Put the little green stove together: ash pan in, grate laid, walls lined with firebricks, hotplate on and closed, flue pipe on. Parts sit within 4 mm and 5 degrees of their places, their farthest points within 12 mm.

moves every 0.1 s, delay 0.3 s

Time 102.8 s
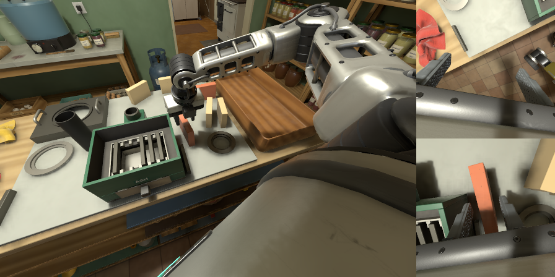C549 R482597351488596526591500542046e559527340 L399549266484597520591522465110e407477185 E462550

hold
R501500500501500500460
R501500500500500500460
R500500500500500500468
hold
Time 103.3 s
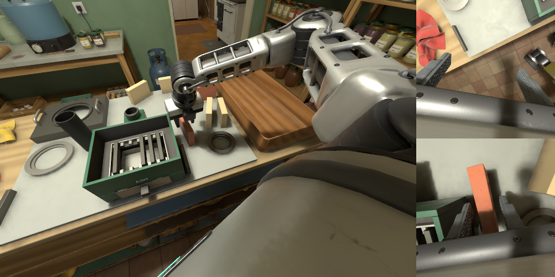C549 R481600351487596527591500542045e558528340 L399549266484597520591522465110e407477186 E462550

hold
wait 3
R500489500
R500477500
R499464501
R499458500e504481498
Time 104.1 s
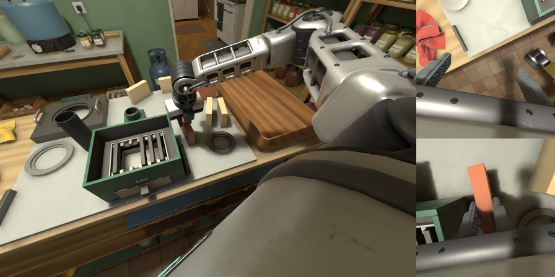C549 R481600351488595527591500542024e558528340 L399549266484597520591522465110e407477186 E462550

R500456500
R499457500
R497459501
R492459504
R484465508
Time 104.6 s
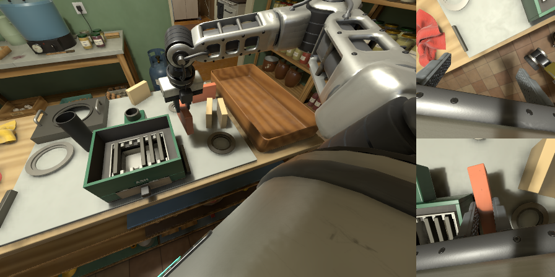C549 R481583351487595527591500542024e560522339 L399550266484597520591523465110e407477186 E462550

R475472512
R469481516
R465488518
R464494518
R463498518501499500500e463496497
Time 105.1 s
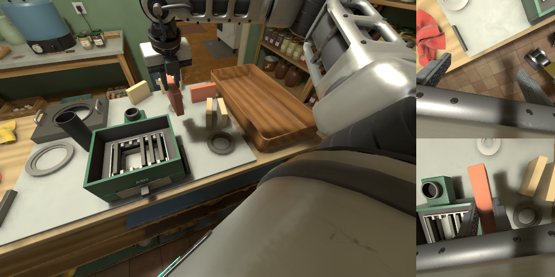C549 R475565355488596527591500542024e554515339 L399550266484597520591523465110e407477186 E462550

R464501519
R464503519
R464506518
R464509518
R467515517
